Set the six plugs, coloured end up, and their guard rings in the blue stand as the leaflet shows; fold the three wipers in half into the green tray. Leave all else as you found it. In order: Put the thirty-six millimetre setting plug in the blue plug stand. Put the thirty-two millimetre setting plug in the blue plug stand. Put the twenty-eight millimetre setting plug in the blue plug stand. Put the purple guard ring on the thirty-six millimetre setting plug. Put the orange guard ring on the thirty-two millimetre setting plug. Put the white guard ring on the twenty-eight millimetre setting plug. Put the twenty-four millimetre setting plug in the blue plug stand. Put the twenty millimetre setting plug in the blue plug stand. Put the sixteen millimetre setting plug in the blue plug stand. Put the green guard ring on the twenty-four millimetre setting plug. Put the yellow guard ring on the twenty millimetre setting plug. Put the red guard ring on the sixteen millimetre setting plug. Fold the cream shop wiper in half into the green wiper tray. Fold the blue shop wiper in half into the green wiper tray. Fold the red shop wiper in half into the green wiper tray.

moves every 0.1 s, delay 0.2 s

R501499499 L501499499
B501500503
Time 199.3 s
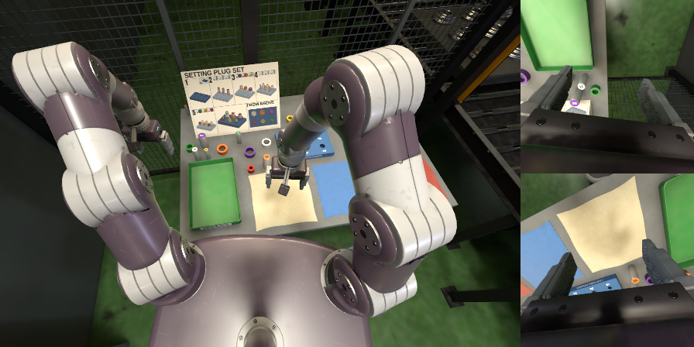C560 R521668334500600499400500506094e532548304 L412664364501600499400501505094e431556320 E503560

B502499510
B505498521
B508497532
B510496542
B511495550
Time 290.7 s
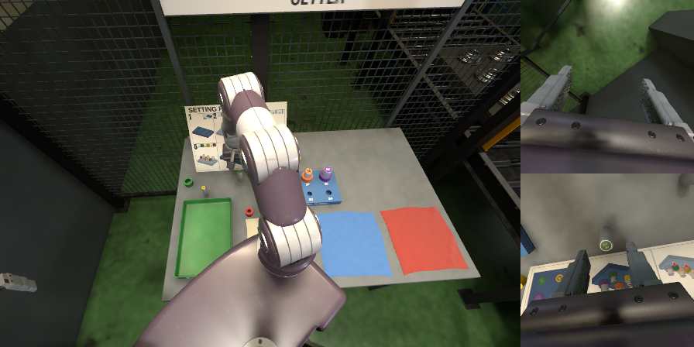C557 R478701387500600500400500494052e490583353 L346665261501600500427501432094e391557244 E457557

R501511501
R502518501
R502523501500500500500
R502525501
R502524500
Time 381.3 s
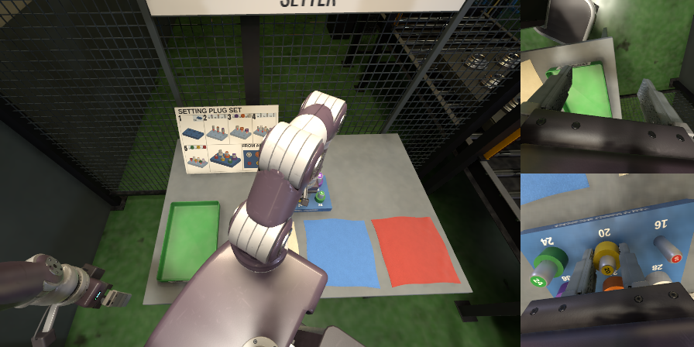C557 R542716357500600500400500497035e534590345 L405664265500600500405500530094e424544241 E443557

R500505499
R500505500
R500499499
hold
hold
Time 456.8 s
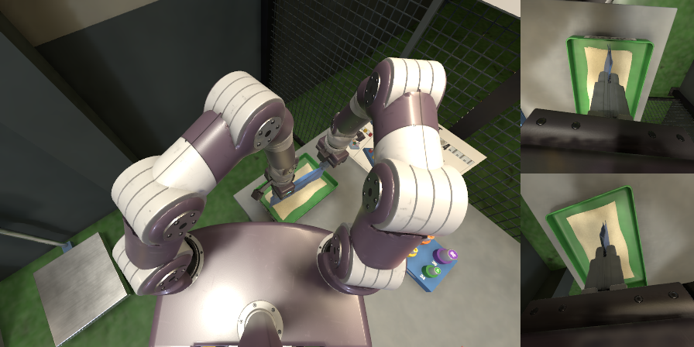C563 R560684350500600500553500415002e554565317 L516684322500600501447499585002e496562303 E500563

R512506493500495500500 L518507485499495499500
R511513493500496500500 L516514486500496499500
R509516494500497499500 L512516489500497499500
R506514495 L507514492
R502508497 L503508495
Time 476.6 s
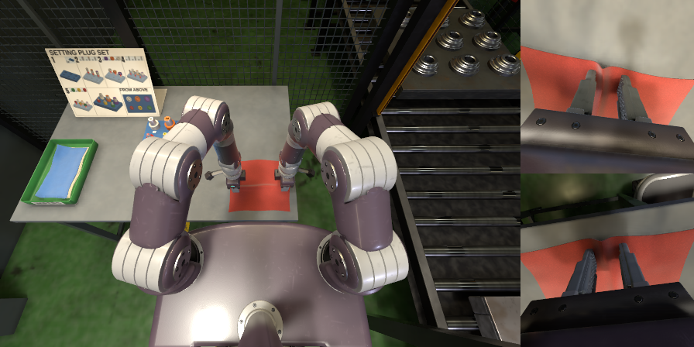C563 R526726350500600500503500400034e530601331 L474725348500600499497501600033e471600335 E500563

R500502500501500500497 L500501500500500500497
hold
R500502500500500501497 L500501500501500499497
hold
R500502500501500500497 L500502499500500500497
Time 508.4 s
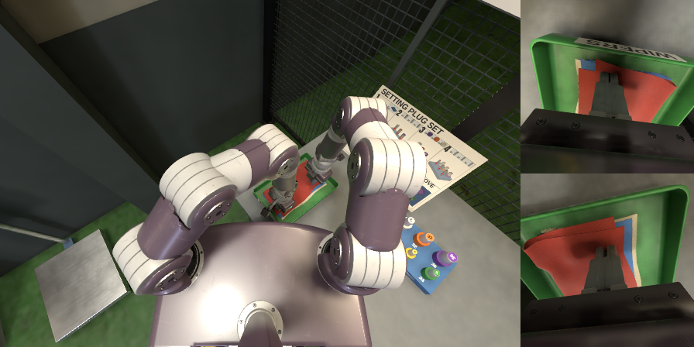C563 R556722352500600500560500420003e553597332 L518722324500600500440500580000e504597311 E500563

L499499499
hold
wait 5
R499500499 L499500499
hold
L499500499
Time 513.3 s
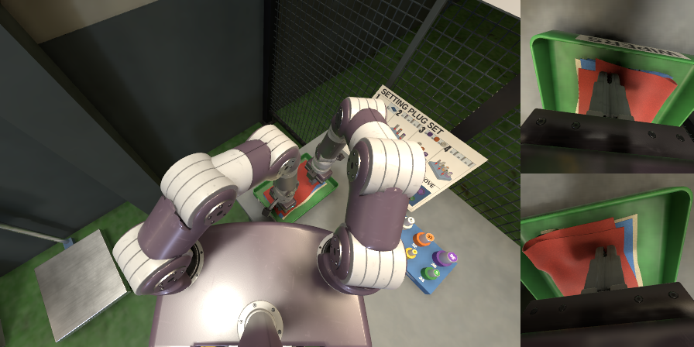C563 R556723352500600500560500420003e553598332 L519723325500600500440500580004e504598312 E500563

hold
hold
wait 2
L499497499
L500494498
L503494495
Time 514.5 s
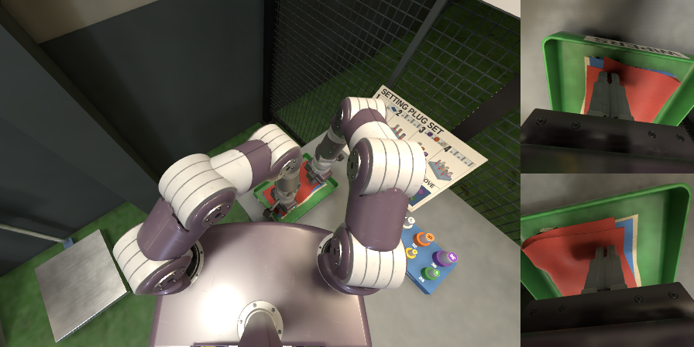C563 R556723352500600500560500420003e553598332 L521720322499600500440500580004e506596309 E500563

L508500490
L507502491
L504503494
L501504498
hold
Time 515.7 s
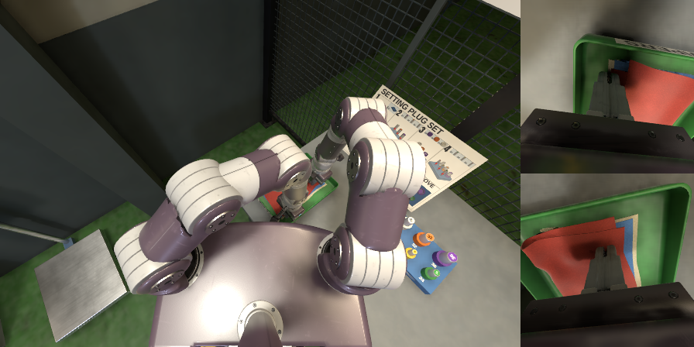C563 R556723352500600500560500420003e553598332 L525722317499600500440500580004e510598305 E500563

L499501499
L499501499
L499501499
L499501499
L499501499
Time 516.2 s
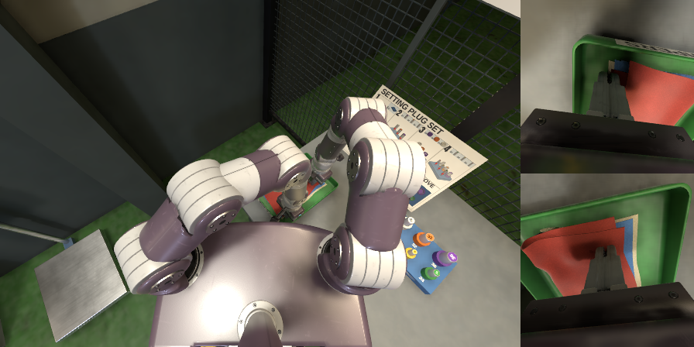C563 R556723352500600500560500420003e553598332 L525723317499600500440500580004e510599305 E500563

L499501499
L499502499
hold
L499499499
hold
hold
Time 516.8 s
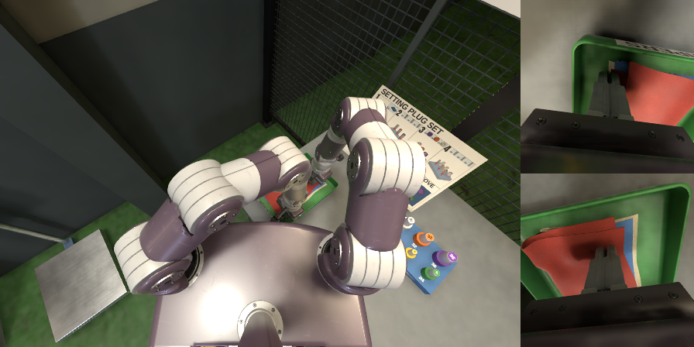C563 R556723352500600500560500420003e553598332 L525724317499600500440499580004e510599306 E500563

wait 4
L499501499
hold
hold
R500499500
R501499501
hold
R501499501
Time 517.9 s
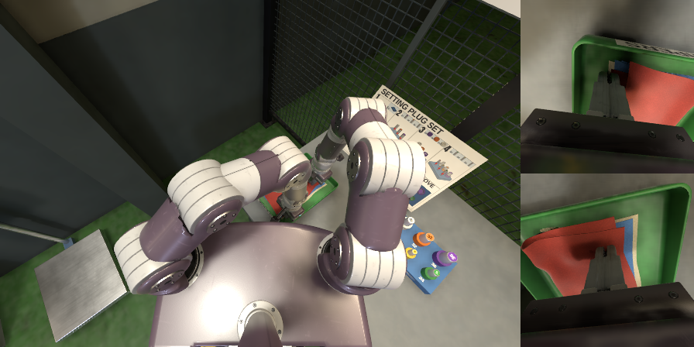C563 R556723352500600500560500420003e553598332 L525724317499600500440499580004e510599305 E500563

R501499501
R501499501
hold
R501499500
hold
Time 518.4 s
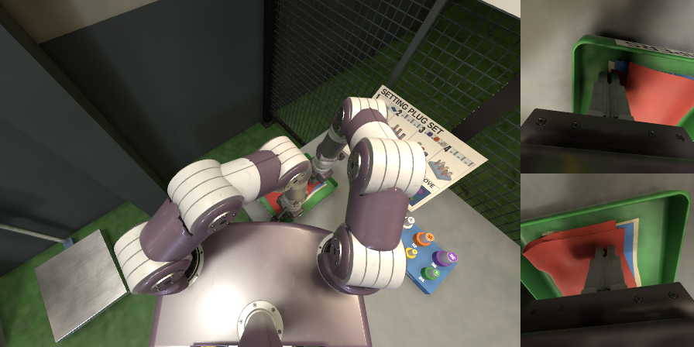C563 R557723353500600500560500420003e554598333 L525724317499600500440499580004e510599305 E500563

hold
R499499500
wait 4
R500500500
R501500500
R502499501
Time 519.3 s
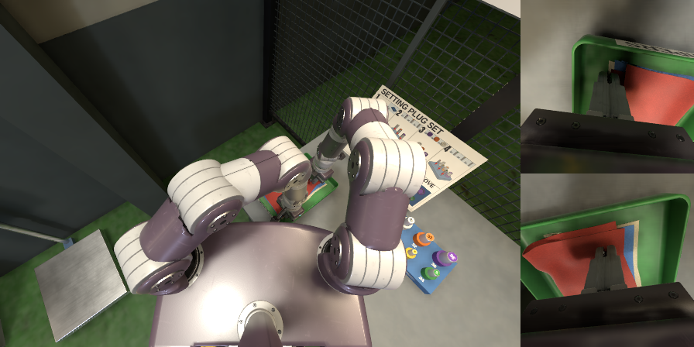C563 R557723354500600500560500420003e554598333 L525724317499600500440499580004e510599306 E500563

hold
R501499501
R502499501
R502499501
R501500501
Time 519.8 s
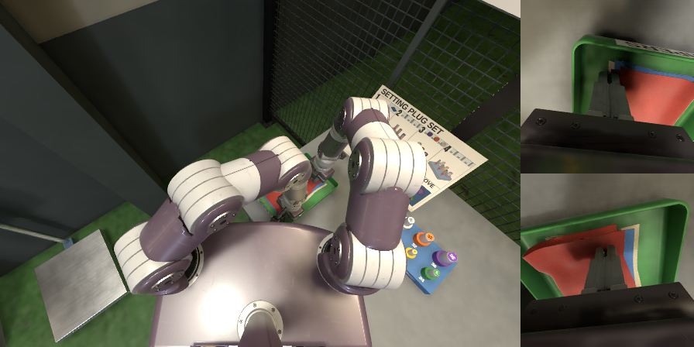C563 R559723354500600500560500420003e555599333 L525724317499600500440499580004e510599305 E500563

R501500501
R501499500
R501499500
hold
hold
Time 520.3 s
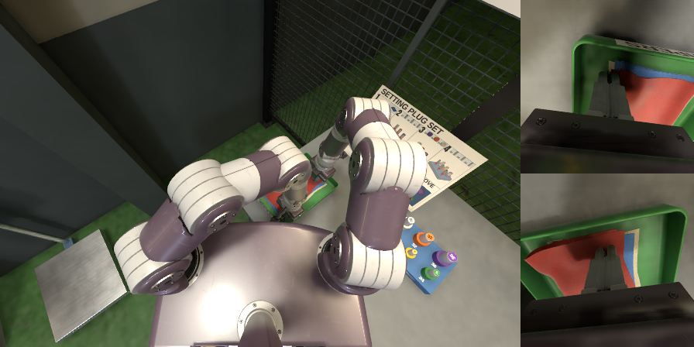C563 R560723355500600500560500420003e556599333 L525724317499600500440499580004e510599306 E500563

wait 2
R499498499 L499498499
R499495499 L499496499
R499491499 L499493499
R499488499 L499489499
R499485499 L499485499
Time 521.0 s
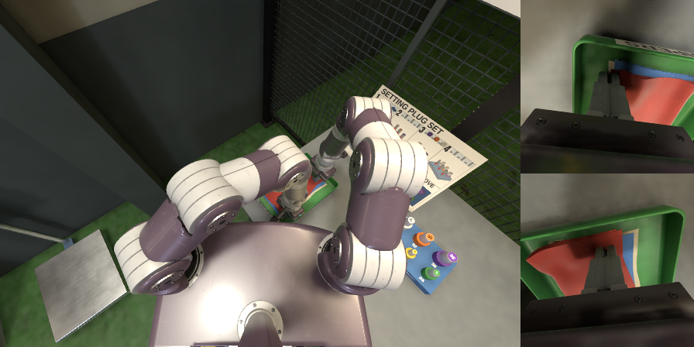C563 R559721355500600500560500420003e556597332 L525722317499600500440500580004e509597305 E500563

R499482499 L499482499
R499480499 L499480499
R499481499 L499481499
R499487499 L499488499
hold
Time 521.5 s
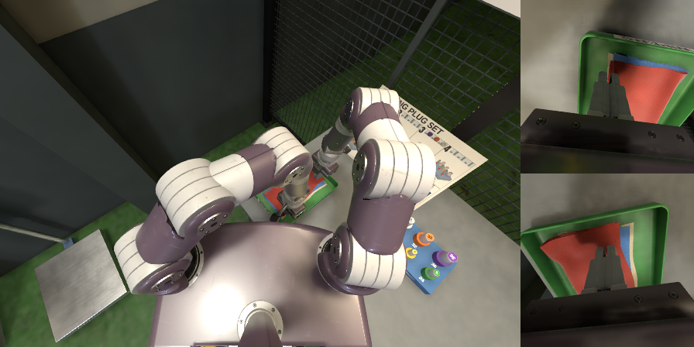C563 R560712355500600501560500420003e555589330 L525713317500600500440500580004e508589304 E500563

hold
hold
R499494499500500500540 L497494501500500500540
R499489499500500500540 L494488503500500500540
R498483499500500500540 L491482505501500500540
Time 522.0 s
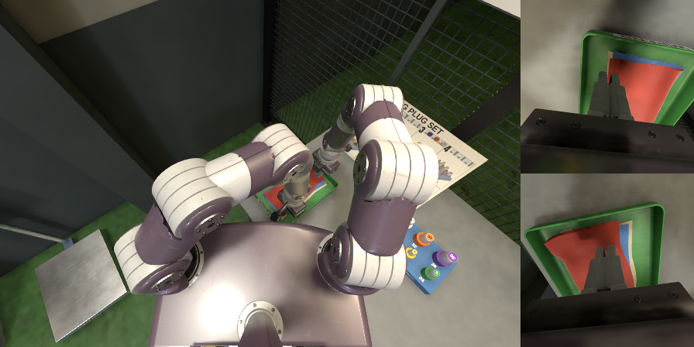C563 R559710355500600500560500420020e555587330 L525711317499600500440500580015e507587304 E500563

R498480498500500500540 L489479507501500499540
R499478499500500500540 L488477508500500500538
R499478500500500499518 L488477508
R499478499 L489477508
R499478499 L488478508500500500500
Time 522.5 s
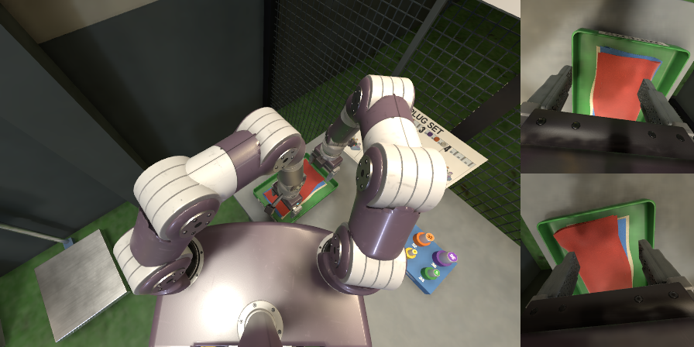C563 R559700355500600501560500420094e555578327 L520700322500600500440500580094e501577305 E500563

R499478499 L488478508
R499479498 L489478507
R499483499 L491482506
R499488499 L494488504
L496494501
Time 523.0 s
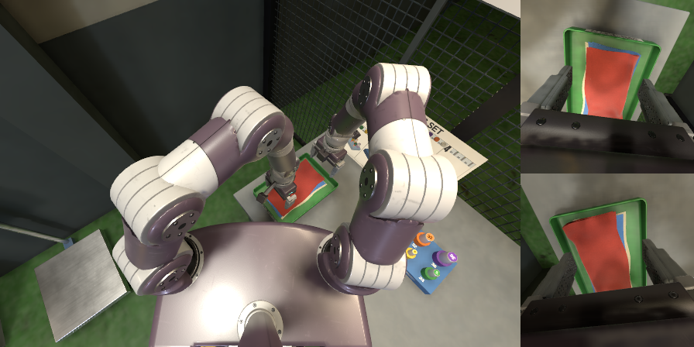C563 R559689355501600501560500420094e554570322 L515689326500600500441500580094e494568306 E500563

R499498499
hold
hold
hold
L499499499
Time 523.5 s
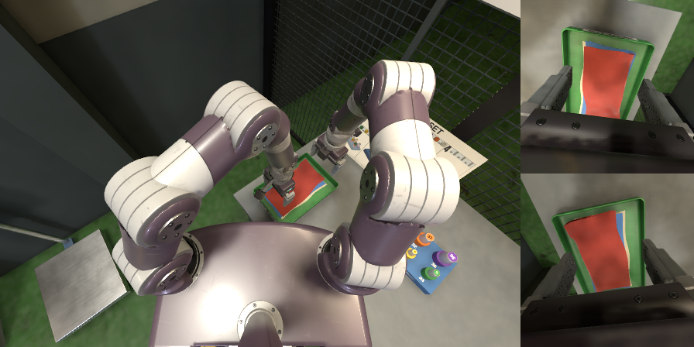C563 R559688355501600500560500420094e554569322 L514688326500600500440500580094e493567305 E500563

hold
hold
hold
hold
hold
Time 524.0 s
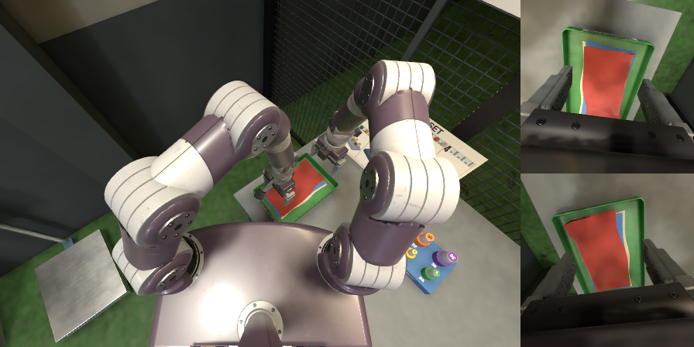C563 R559688355501600500560500420094e554569322 L514688327500600500440500580094e493567306 E500563

hold
hold
hold
hold
hold
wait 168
done
